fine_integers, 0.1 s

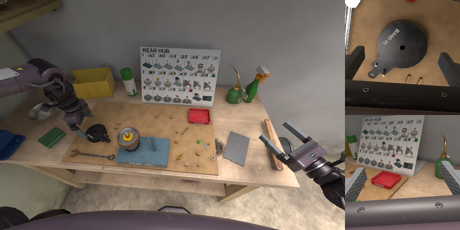R 414 -333 215, 86 51 0, 51 -86 0, 110. L 467 428 94, 0 0 -100, 98 21 0, 110. Base. Camera 130 6 623, 63 5 -78, 8 -100 0
41398,-33272,21469,-19180,-5232,-19221,11000,46740,42791,9431,-19753,-24410,0,11000,0,0,0

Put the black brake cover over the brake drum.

41407,-33276,21463,-19175,-5219,-19217,11000,46988,42031,6705,-19749,-24424,-3,11000,19,-8,-1
